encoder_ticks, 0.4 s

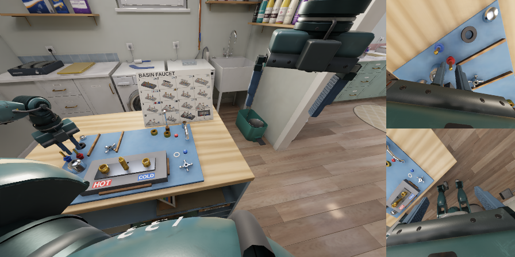R joints 128 25 -94 95 -55 99 -108, 388 -66 358, 0 0 -100, 0 -100 0, 110. L joints 56 106 -75 93 -82 72 -118, 274 615 76, 0 0 -100, 96 -27 0, 24. Torso joints 417. Base. Camera 109 28 493, 71 25 -66, 33 -94 0
3501,2330,980,3129,1426,3172,816,110,2691,3250,1195,3107,1114,2868,705,24,417,0,0,2048

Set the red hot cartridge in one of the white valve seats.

3501,2331,980,3129,1426,3172,816,110,2675,3236,1168,3099,1112,2826,706,24,417,0,0,2048
